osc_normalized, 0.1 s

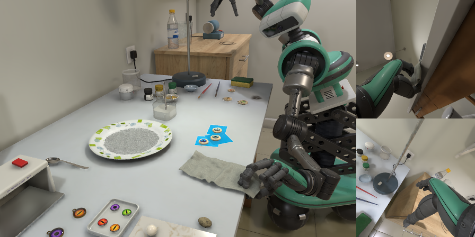R 521 28 323, 0 0 -100, 100 0 0, 96, tips 15 -12 123, 21 106 124, 4 106 125, -13 107 122, -28 104 102. L 256 892 -7, 63 72 -29, -42 0 -91, 19, tips 16 -32 123, 23 -68 125, 6 -65 124, -10 -40 64, -22 -39 58. Camera 210 1420 414, 35 -84 -42, -93 -37 -3

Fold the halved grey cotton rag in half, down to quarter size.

[0.000, 0.000, 0.000, 0.000, 0.000, 0.000, -1.00, 0.000, 0.000, 0.000, 0.000, 0.000, 0.000, 0.000, 0.000, 0.000, 0.000, 0.000, 0.000, 0.000, 0.000, 0.000, -0.002, -0.001, 0.007, 0.000, 0.000, 0.000, 0.75, -0.001, -0.008, -0.001, 0.000, 0.000, 0.000, 0.000, 0.000, 0.000, 0.000, 0.000, -0.008, 0.000, 0.000, 0.000]
